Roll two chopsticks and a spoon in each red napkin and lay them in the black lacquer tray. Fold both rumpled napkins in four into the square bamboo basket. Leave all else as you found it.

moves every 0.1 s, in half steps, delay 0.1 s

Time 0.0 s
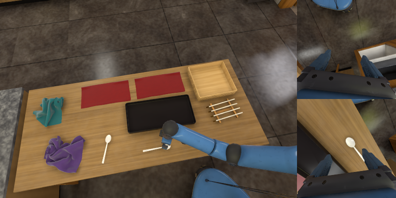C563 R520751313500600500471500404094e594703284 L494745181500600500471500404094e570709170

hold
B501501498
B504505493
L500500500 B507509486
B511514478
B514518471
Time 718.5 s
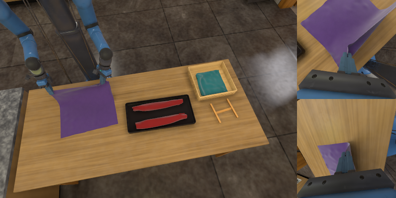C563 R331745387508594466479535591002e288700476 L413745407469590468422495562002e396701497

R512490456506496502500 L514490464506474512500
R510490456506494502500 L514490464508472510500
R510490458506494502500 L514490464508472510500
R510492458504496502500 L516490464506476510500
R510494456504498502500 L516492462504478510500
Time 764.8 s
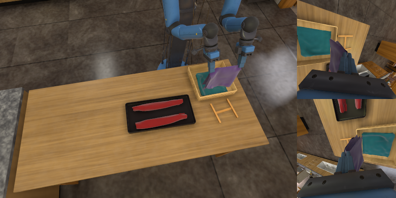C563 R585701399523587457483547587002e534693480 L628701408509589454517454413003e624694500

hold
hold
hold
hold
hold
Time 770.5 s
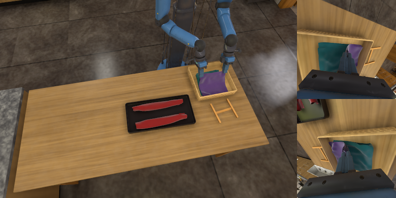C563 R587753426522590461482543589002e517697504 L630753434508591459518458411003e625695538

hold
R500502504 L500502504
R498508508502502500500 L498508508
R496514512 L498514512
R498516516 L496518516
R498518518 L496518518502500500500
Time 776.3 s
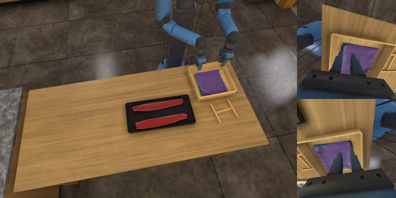C563 R583747442515599495480508598025e519697502 L626747450501600492520492402027e625696535

R500468498 L500468498504500500500
R500468498502500500500 L500468496504500500500
R500474498504500500500 L500474498
R500480498 L500480500502500500500
hold
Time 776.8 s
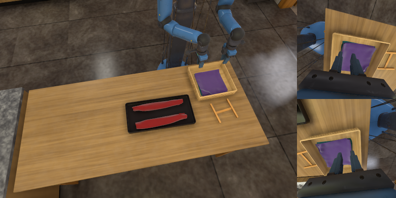C563 R583740441515599497481506598025e521697500 L626740450501600494520494402027e625696532

hold
hold
R496494500498500502540 L502492500498500500540
R488486500496500502540 L504486502496500500540
R480476500492500502540 L508478506494500498540
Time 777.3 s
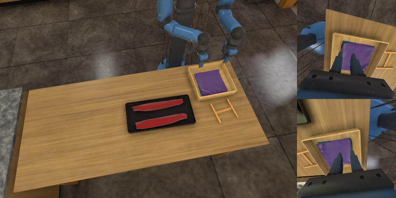C563 R582738441514599496480507598025e520697500 L627738450501600493520493402027e625696532

R470468500488500504540 L510468508490500498540
R466464500488500504540 L512462510488498498540
R466462500488502504540 L512462510488498498539
R464460500486502504540 L512462510488500498500
R464462500486500506527 L512462508488500498500
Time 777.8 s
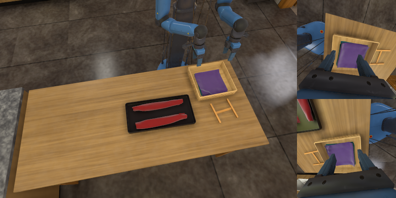C563 R573728441511598484481518597081e516697506 L630728452503598483520482404067e624695538

R464462498486500506500 L512462510488500496500
R466462498488502504500 L512460508488500496500
R466462500488502504500 L512462508488500498500
R468466500488500504500 L512466508490500498500
R476474498490500504500 L510474508492500498500
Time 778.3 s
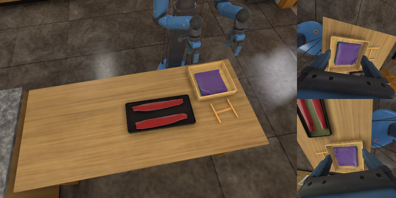C563 R564718440507596472480529594094e511696510 L633718455506596472519471406094e623694544

R486484498 L506484504
R494492500498500502500 L502492500498498500500
hold
L500500500500500500500
hold
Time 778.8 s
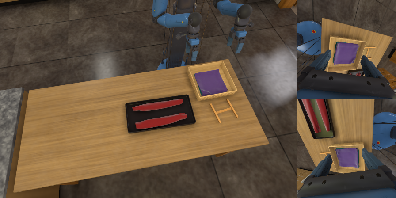C563 R562716440506595470480531593094e511696511 L634716455506595470520469407094e622694545

hold
hold
hold
hold
hold
hold
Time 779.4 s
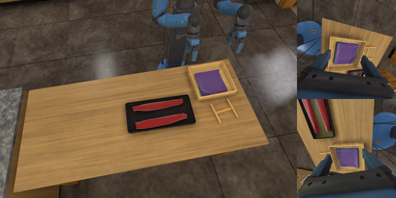C563 R562716440506595470480531593094e511696511 L634716455506595470520469407094e622694545

hold
hold
hold
hold
hold
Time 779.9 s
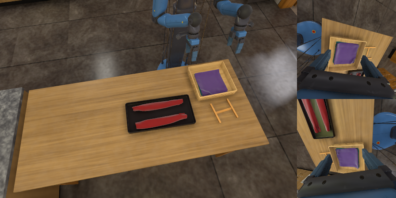C563 R562716440506595470480531593094e511696511 L634716455506595470520469407094e622694545

done
